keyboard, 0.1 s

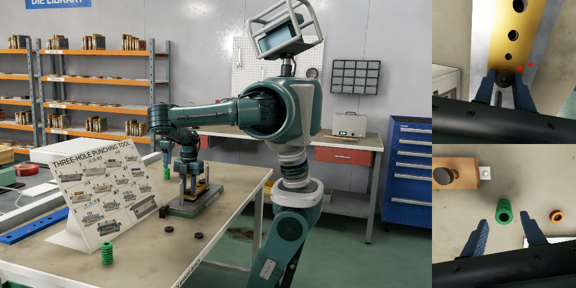R -227 479 1754, -3 100 0, -13 0 -99, 52. L -97 488 1394, 0 100 0, 92 0 -39, 28. Base. Camera 561, 1 21 98, 100 -2 0

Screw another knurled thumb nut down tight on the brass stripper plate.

L> e13 x28
